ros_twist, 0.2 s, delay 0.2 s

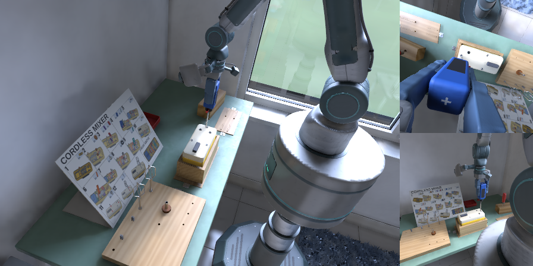R 431 -108 1064, 1 0 -100, 13 99 0, 41. Base. Camera 351 767 1661, 8 -75 -66, -97 -20 10

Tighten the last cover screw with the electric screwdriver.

twist: {linear: {x: -0.002, y: -0.001, z: 0.000}, angular: {x: 0.00, y: 0.00, z: 0.00}}
gripper: {position: 0.032}
cmd_vel: {linear: {x: 0.000, y: 0.000}, angular: {z: 0.00}}
